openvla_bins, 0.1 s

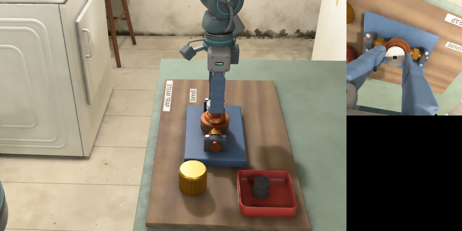R 101 -40 1071, 1 82 57, 5 -57 82, 41. Base. Camera 691, -2 -82 -57

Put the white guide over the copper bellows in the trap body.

128 128 128 129 128 128 147 128 128 128
